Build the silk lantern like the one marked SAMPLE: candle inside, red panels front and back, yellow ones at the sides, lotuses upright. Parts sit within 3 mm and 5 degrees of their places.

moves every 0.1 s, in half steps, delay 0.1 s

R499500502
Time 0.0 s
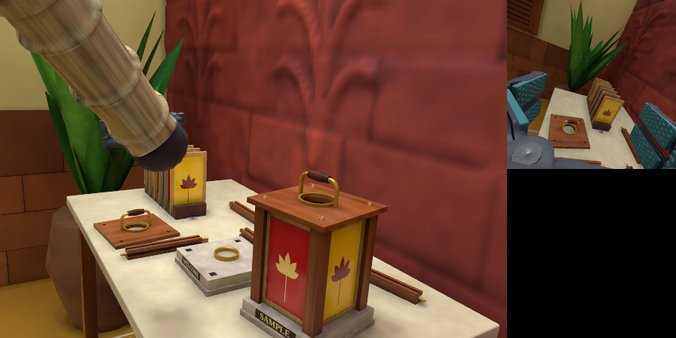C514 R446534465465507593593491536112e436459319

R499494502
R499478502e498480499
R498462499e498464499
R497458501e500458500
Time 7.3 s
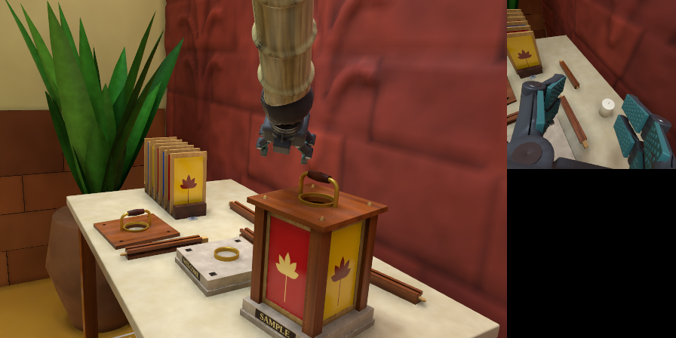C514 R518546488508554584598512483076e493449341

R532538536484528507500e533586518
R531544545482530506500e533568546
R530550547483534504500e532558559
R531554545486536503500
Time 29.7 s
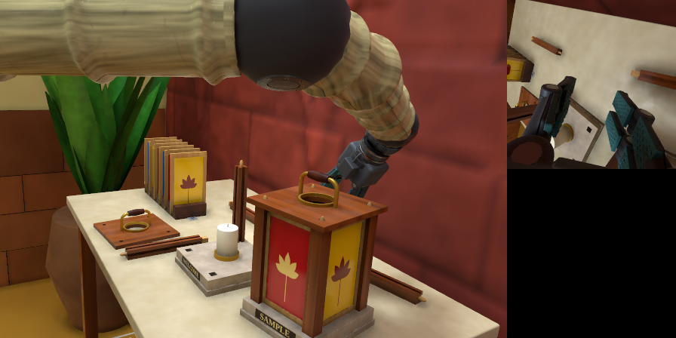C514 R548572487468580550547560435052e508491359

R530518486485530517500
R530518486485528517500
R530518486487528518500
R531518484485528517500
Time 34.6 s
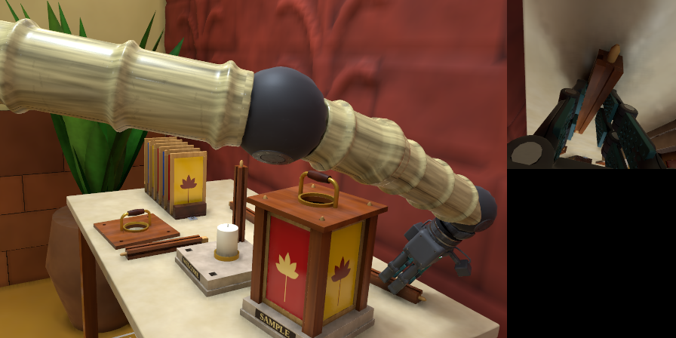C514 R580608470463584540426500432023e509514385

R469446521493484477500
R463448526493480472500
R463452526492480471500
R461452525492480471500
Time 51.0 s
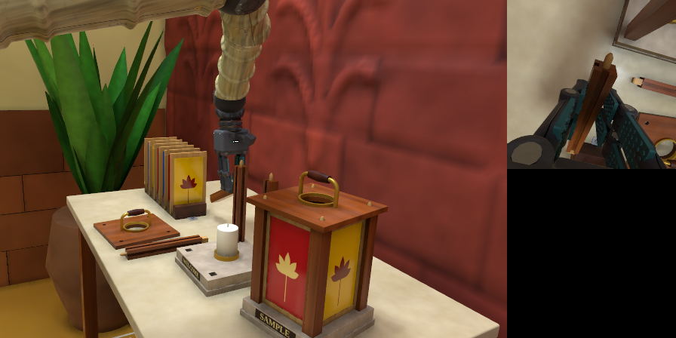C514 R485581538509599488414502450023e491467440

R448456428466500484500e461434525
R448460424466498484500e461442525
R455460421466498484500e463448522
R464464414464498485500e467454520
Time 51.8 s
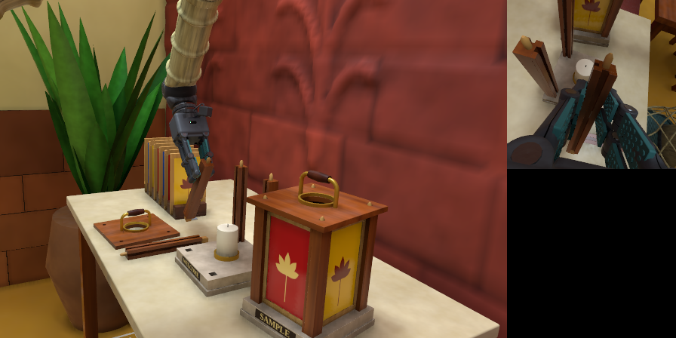C514 R470565502533576444415498447023e477443446

R514480401466500484500e482478506
R524484400467502482500e484482507
R534488403468502480500e489488507
R537492413470500479500e491498511
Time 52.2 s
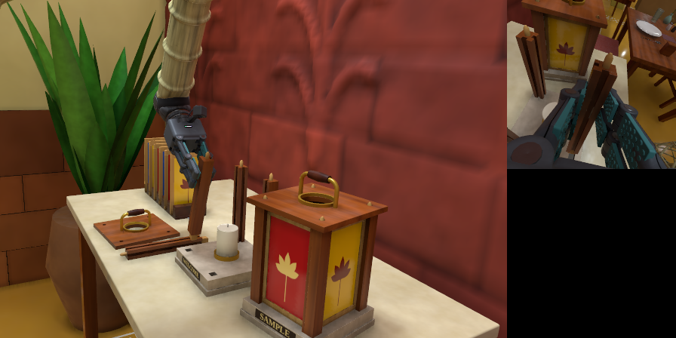C514 R474560480542555428415497448023e473437447

R537496424472500480500e475492525
R527502448479500485500e464492539
R513504475486500489500e467496538
R505502491e481498523
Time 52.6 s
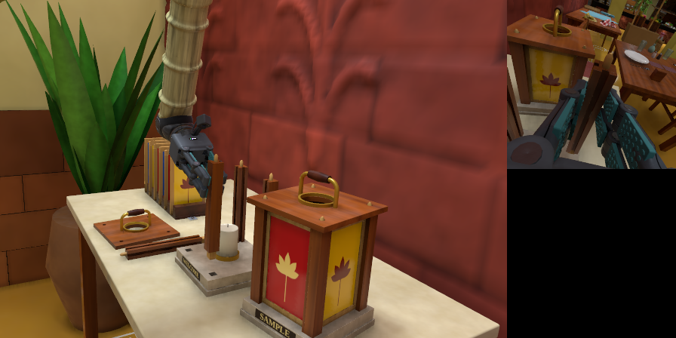C514 R481560466548536420414499448023e469436451

hold
hold
hold
hold
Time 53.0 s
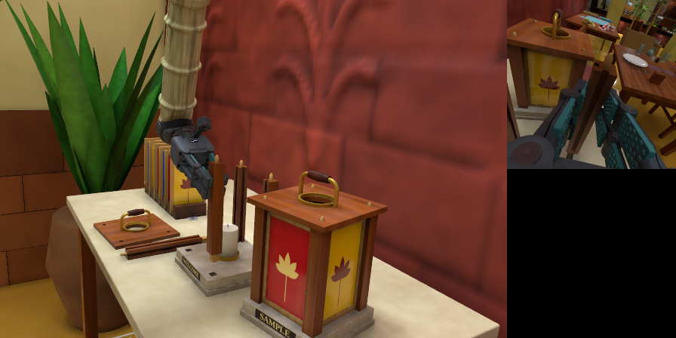C514 R481560465548534419414499448023e466435454

hold
hold
R500502500
hold
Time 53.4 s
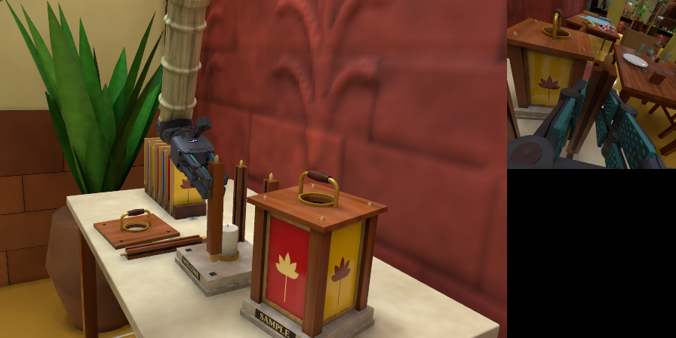C514 R481561465548534419414499448023e466435454

hold
hold
R498510499
R498520499
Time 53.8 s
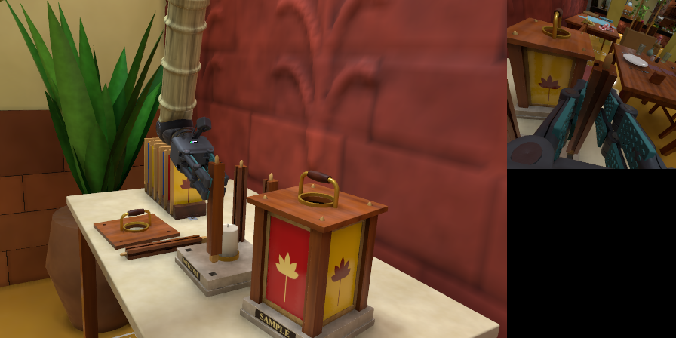C514 R481561465548534419414499448023e466436454

R500522500
R500520500
R498518499500498500500
R498514499
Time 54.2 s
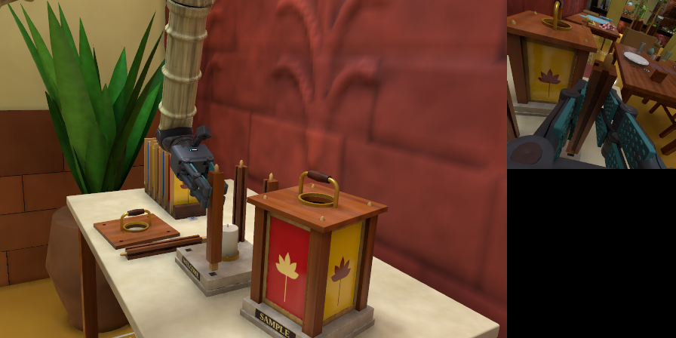C514 R481566465549534419414499448023e467439457

R500512500e506514501
R500514500
R500516500
R500518500
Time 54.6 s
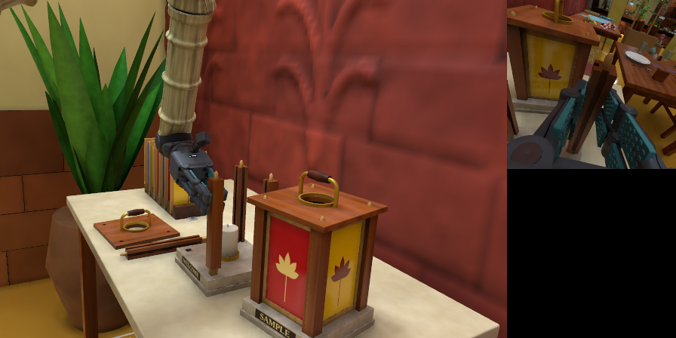C514 R481569465549534420415499448023e468442458

R499520502
R499518502
R500510500
R498504499
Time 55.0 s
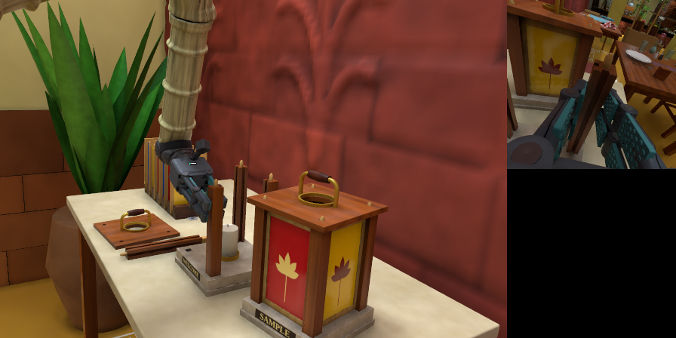C514 R481573465549534420415499448023e468445460

hold
hold
R501504498502500501520
hold
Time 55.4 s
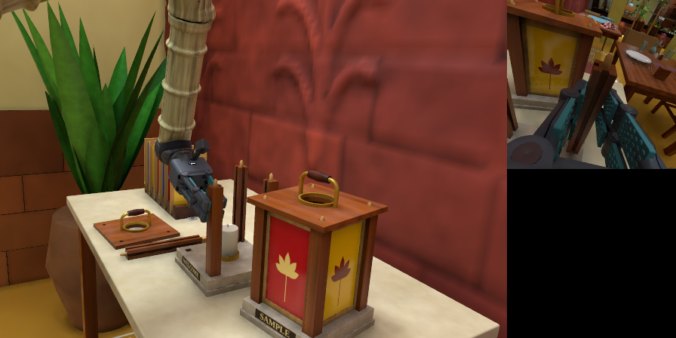C514 R481573465549533420415499448023e468445460

hold
R500500500
hold
hold
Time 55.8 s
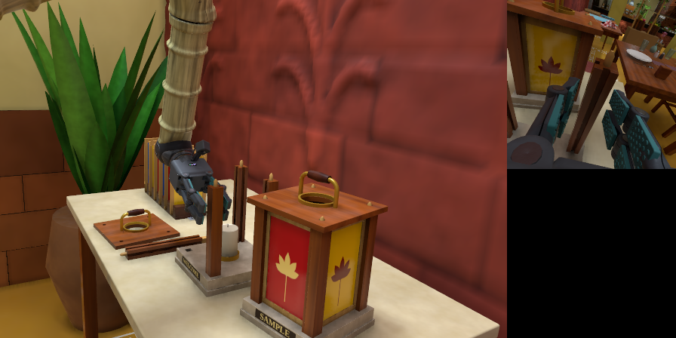C514 R481573465549534420415500448043e468446460

hold
hold
R488488519e495500504
R475478536500502500500e487494510
R465478546507504497500e480488514
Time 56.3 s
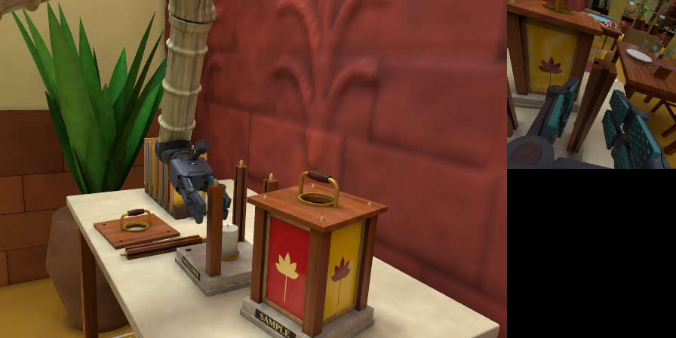C514 R480572466549534420415500448043e468445460

R461486544515504495508e482484510
R463500529524508491500e490484501
R468514513530510490500e498486492
R471520508532510489500e504486486
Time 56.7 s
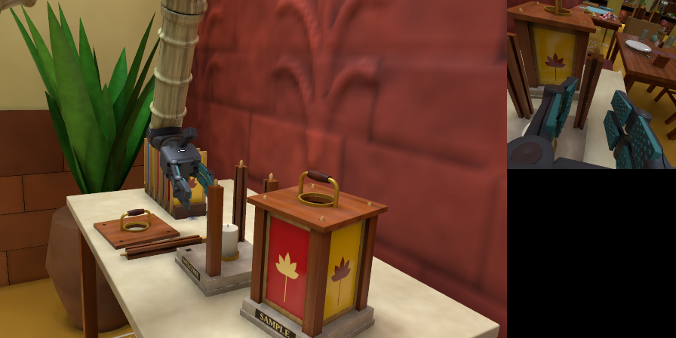C514 R472570475548541422413508451052e464442462

R470520507534512490500
R469520509536512491500
R470520507534512490500
R470520510534512490500
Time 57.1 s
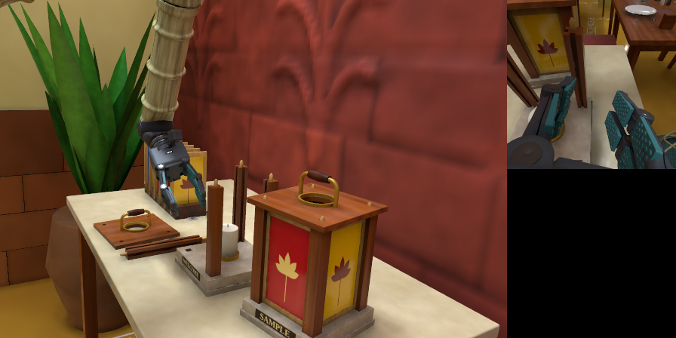C514 R466574477545556431411526463051e464439459

R470520510535512493500
R470518510535512493500e506486483
R470516510535512493500e505488484
R470516510535512493500e497484489
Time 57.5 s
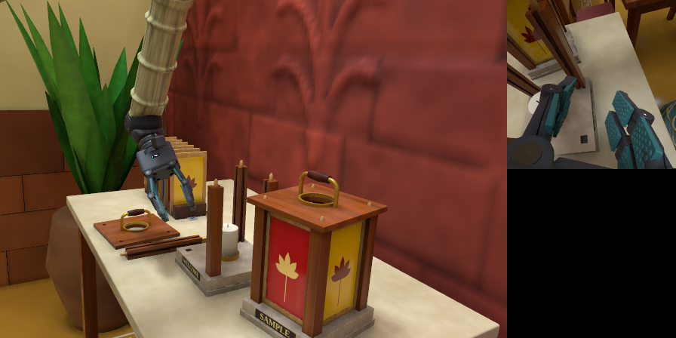C514 R459579479544569443411540480051e464436457

R471516513536512491500e494486494
R469516512536512491500
R471516513535512493500
R474514512533512492500
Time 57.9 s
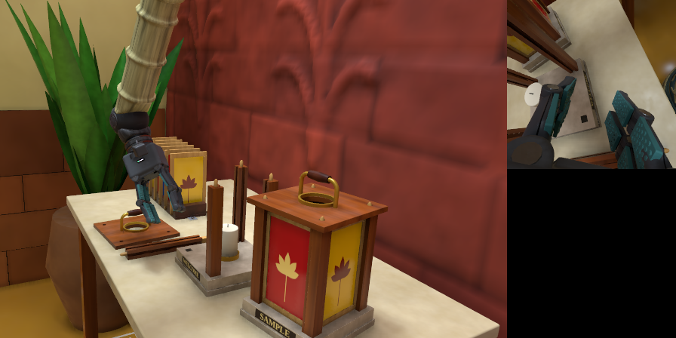C514 R453582482545579459413549500051e463433456

R474514512533512492500e488490504
R474514512535510493500e491494504
R474512512535510493500e490496505
R477512511535512493500
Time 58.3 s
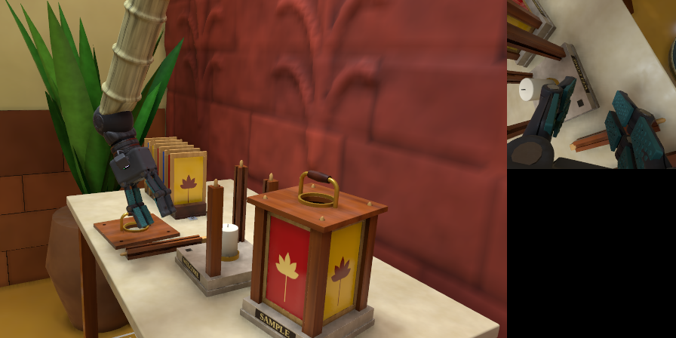C514 R447586485547585476417552521051e460430457

R477512511536512491500
R478510510534512490500
R478512510533512492500e504518512
R480512509535512493500
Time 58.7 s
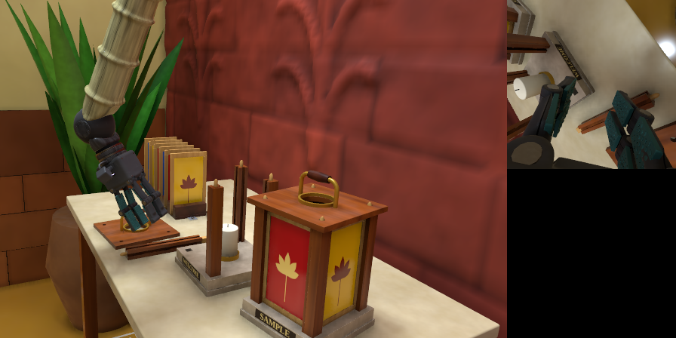C514 R442588487551586494423549542051e457431461

R483512508535512493500
R481510507535512493500
R481510507535512493500
R482510506535512493500
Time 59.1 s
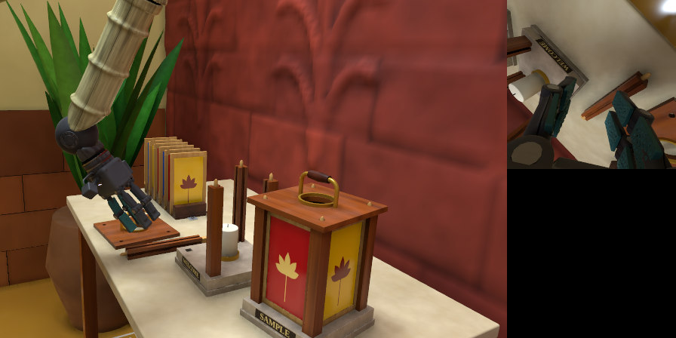C514 R438591489556582511430539560051e459437463

R484510507535512493500e539570505
R482510506535512493500e556588497
R485512505536510494500e543586503
R484512507536510494500e541594502
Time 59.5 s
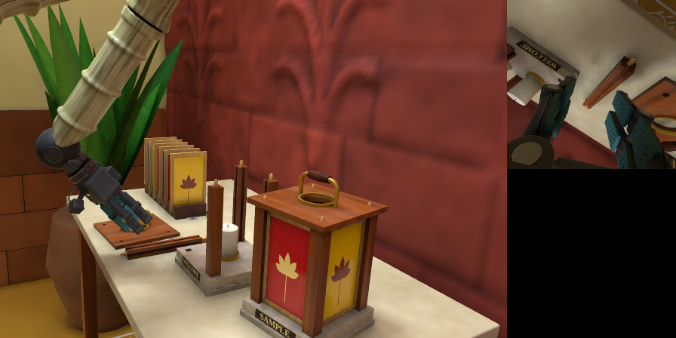C514 R434593490561575526438524575051e467451464

R482510506535510493500e539596501
R488508504529510494500e518574509
R491506504522506495500e499550516
R492504502515504495500e495532516
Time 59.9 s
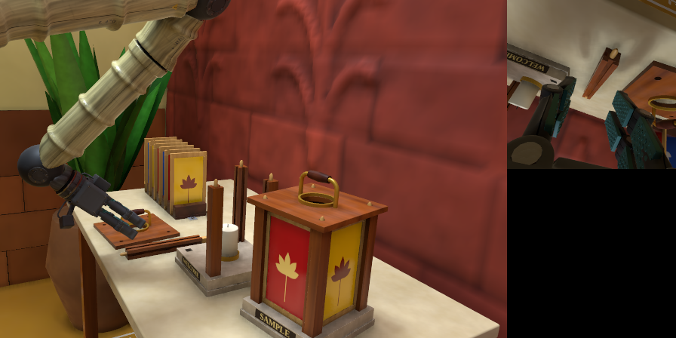C514 R431595492566564539445506583051e474469465

R494502501509502496500
hold
hold
R500500500500500500500
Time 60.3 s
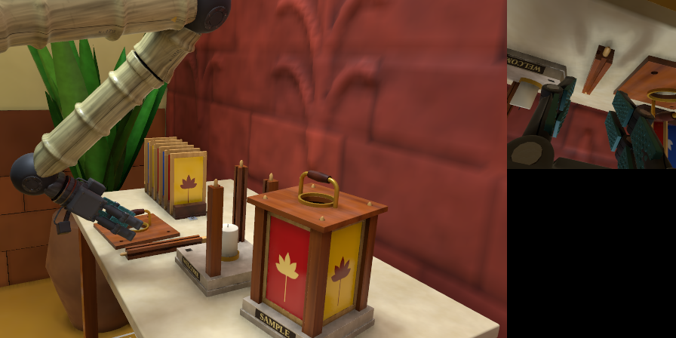C514 R429595492568559542447501585051e473474467

hold
R500502500
R505518503
R507538507
R511548509
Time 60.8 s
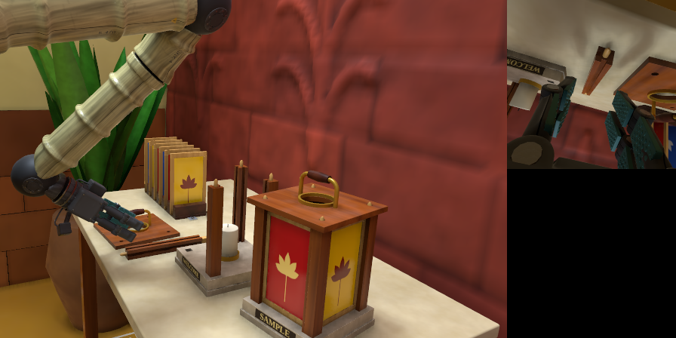C514 R430597493568559542447501585051e473475468

R510548506
R509538505e509540496
R505526503e517536487
R506512501e515518488
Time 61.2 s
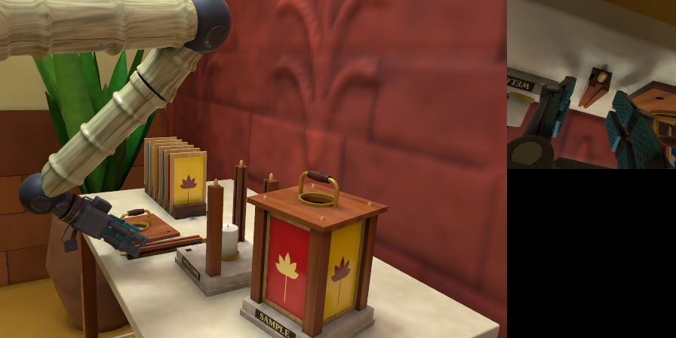C514 R432607494569559542447501585051e474484469

R501504498
hold
R499500502500500500460
R502500501502500501460
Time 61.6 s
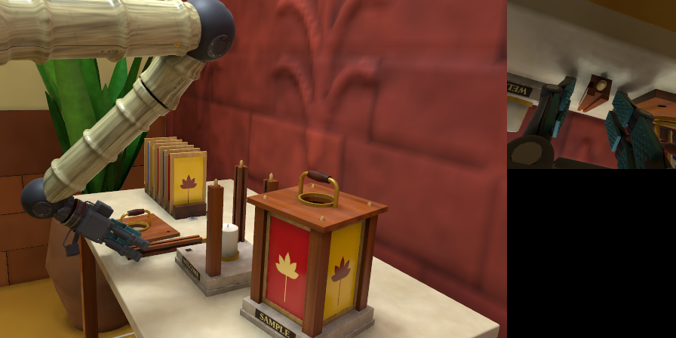C514 R432609494568559542447501585051e475486467

R500500500502500501460
R498498499500500500469
hold
hold
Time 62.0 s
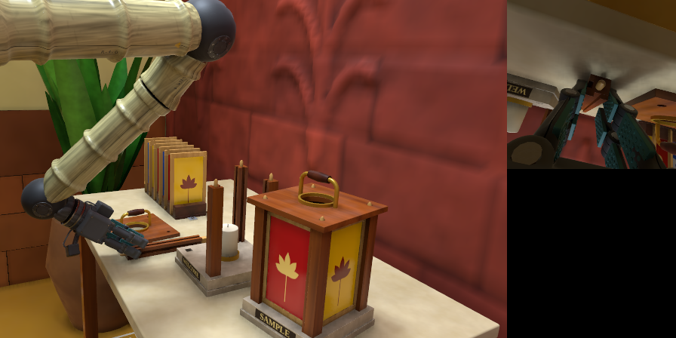C514 R432609494568559543447500585023e476486467

hold
R500500500
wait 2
R502476501499500502500
R506450501494502506500
R514436504488502516500
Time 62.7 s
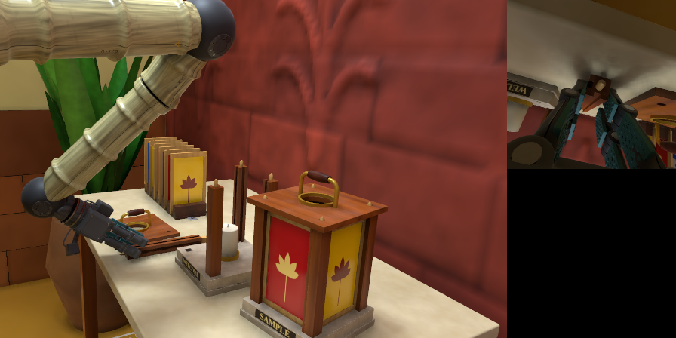C514 R433607494568560542447500585023e476484466

R522434506483502525500
R526434507480502528500
R525434508479502530500
R525434508481502531500
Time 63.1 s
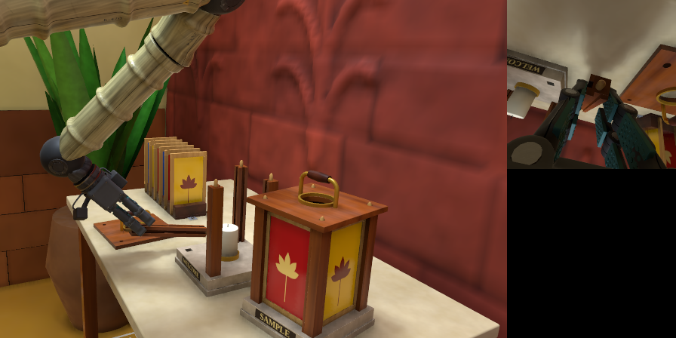C514 R437593495558574533448502586023e483463451

R527436505480502532500
R530438504482500533500
R533438504482500533500e515440399
R532440501483500532500e513456407
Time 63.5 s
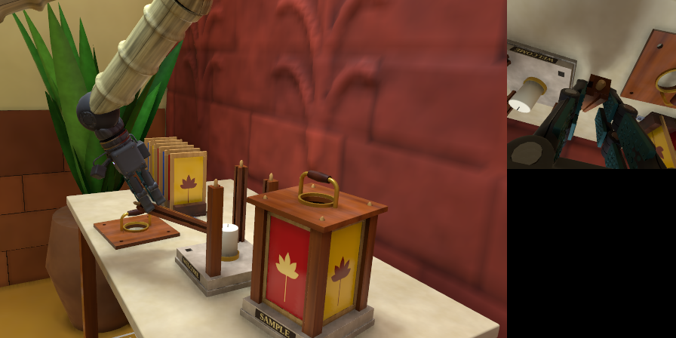C514 R443579497539590520449503586023e488445429

R535442500483500532500e514470412
R538448500483500532500e520492418
R539452498482500533500e527514425
R541458495482500533500
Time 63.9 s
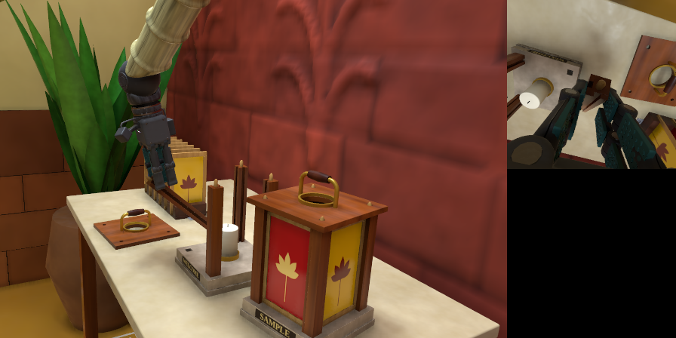C514 R450567496516598508448502585023e491438410

R542464493482500533500
R542468493481502531500
R542472493481502531500e523542470
R537478493481500531500e524548480
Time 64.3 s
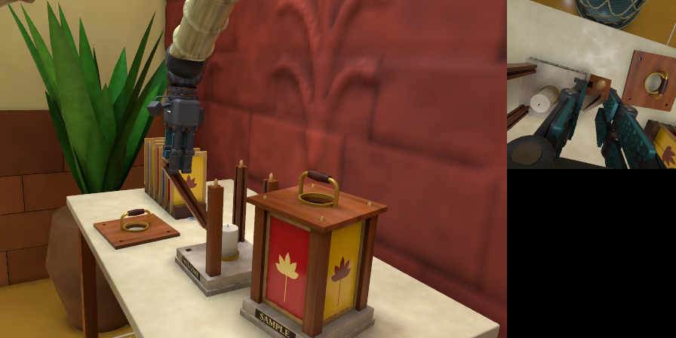C514 R459558495491599494448501586023e497444397

R537484490480500532500e520546491
R533488492480500532500e516544501
R528492493481498531500e515546509
R522496495482498526500e512540515
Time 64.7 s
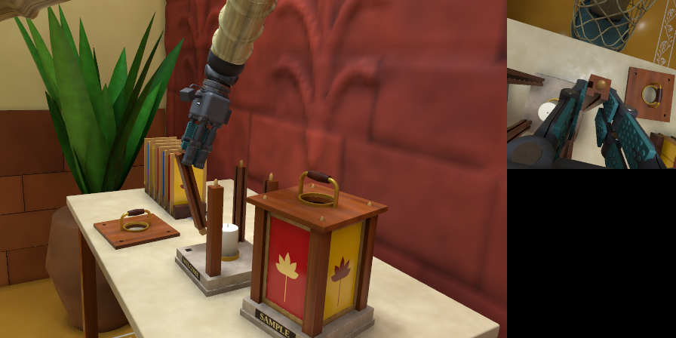C514 R467554493467592480448500586023e501454394

R514500497484500523500
R506504499488500519500
R501504498493500512500
hold
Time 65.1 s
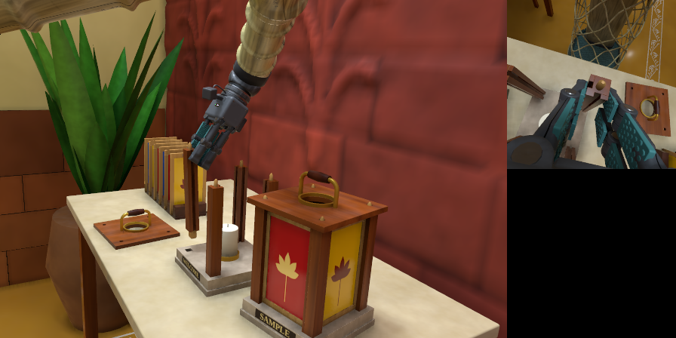C514 R470553492452582470448500585023e503462397

hold
hold
R499508502
R501518503
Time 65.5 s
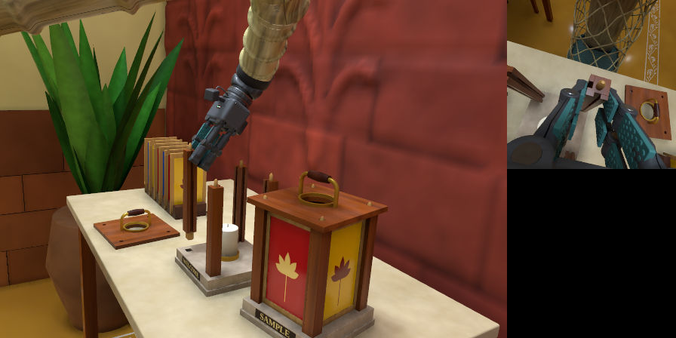C514 R470554492450581469448500585023e503463398

R502522501501500503500
R500518500
R498516499
R498514499e502512504
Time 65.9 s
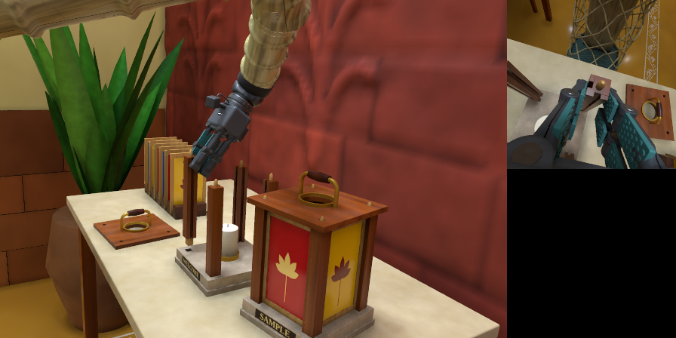C514 R471558492449580469448499585023e504465399

R499514502e503514502
R500514500
R500516500
R498518499
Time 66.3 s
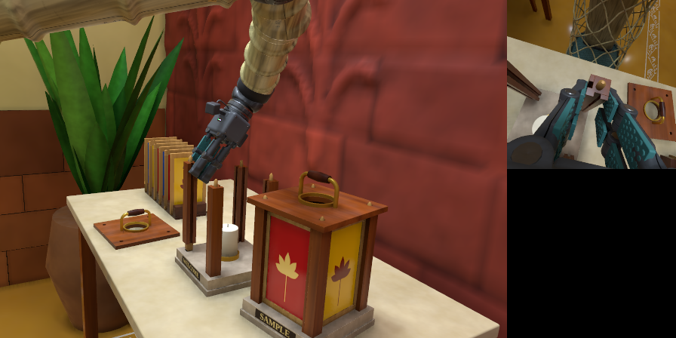C514 R471561492449580469448500585023e505467399

R499520502
R499518502
R500512500
hold
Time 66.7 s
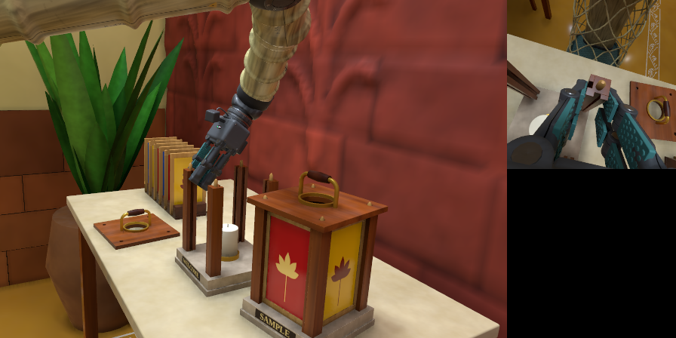C514 R470565492449580469448500585023e505469401

hold
hold
R498500499501500498521
hold
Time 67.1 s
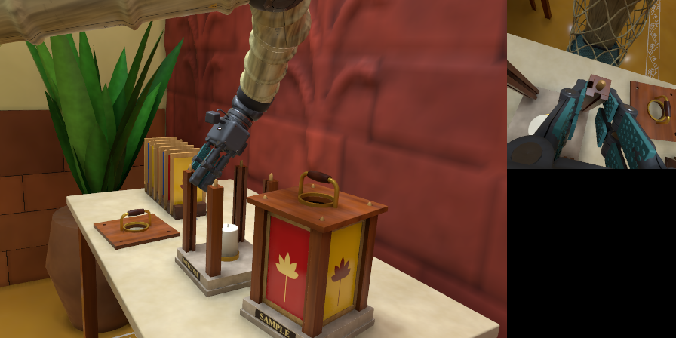C514 R470566492449580469448499585023e505469401

hold
hold
hold
hold
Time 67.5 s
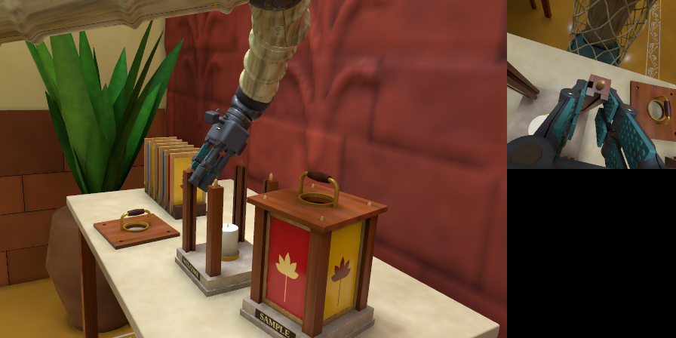C514 R470566492449581470448499585023e505469400

R499500502
hold
hold
R500500500
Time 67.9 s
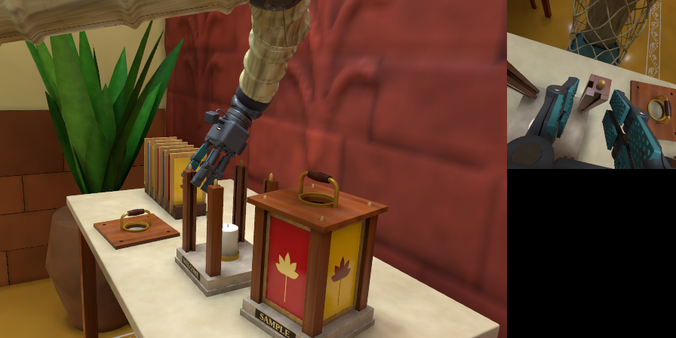C514 R470566492449581470448499585044e505469400

hold
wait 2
R510480506e499498502
R519458514500498500500e496488507
R521448523500492500500e492480516
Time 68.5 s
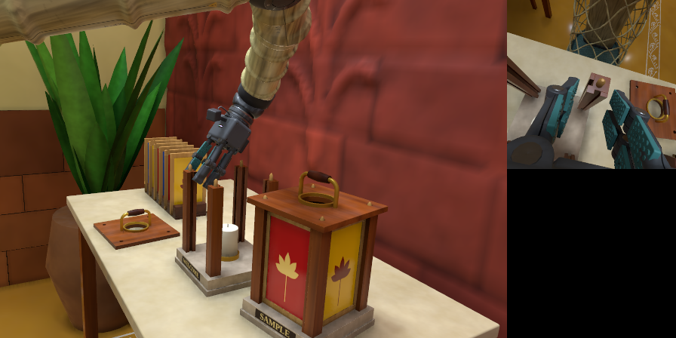C514 R472563493449581470448499585044e505469400

R518452528500484500500e491484530
R504468531502474501500e489490540
R493488531504466500484e489498549
R486500531503464499500e487502555
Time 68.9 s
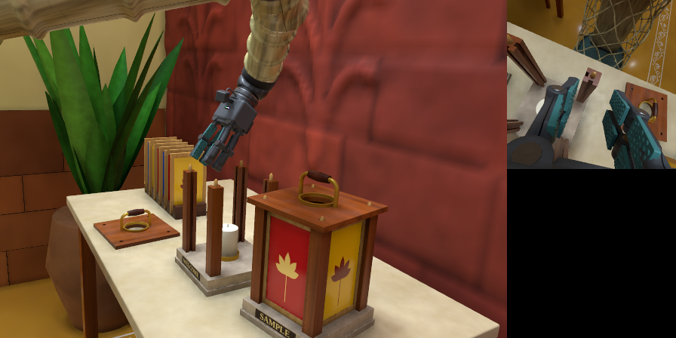C514 R475555499454581463435498576044e503465406

R480500532503464499500e485502559
R480500532503462499500e484500553
R483502532504462500500e484502553
R482502533504464500500e482502552
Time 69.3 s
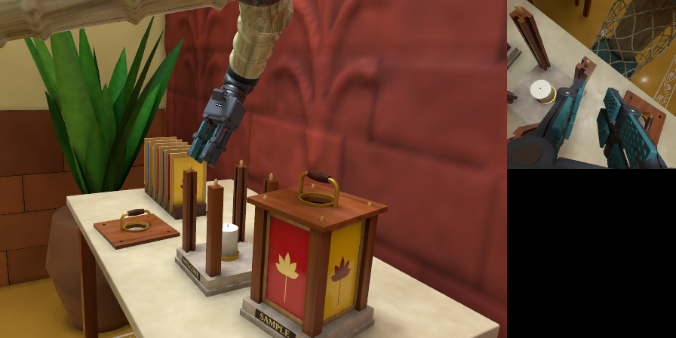C514 R471555506466582454417496555028e500466418

R481502535503464499500e479500553
R481500535503462499500e479502553
R482500536503462499500e479500550
R482500536503464499500e478500547
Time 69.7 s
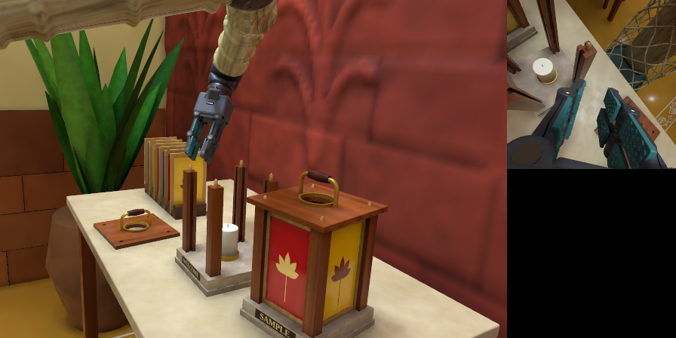C514 R467555514479583448405494529028e496466430

R481500538503464499500e476498546
R481498538503462499500e475500548
R480498540503462499500e466480552
R480500540503464499500e456460553
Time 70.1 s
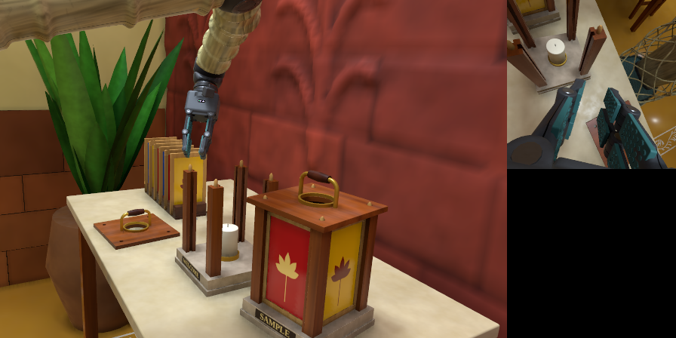C514 R463555522494584446400494501028e490466440

R482498541503464499500e460472550
R482498541503462499500e469492542
R481498542503462499500e473498537
R481498542503464499500
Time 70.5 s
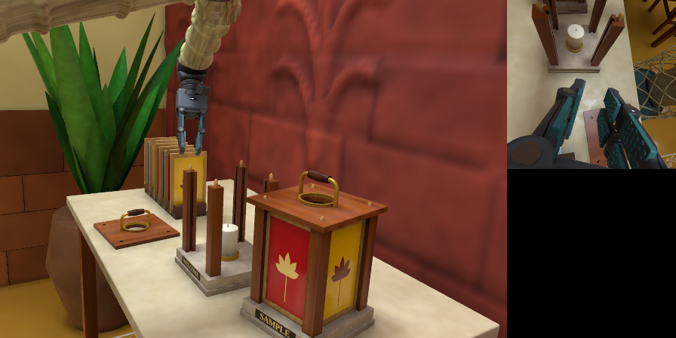C514 R459555531509585448404494473028e482461451

R481498542503464499500
R483498543503462499500
R483500543503462499500e475498529
R482500545503464499500e476500528
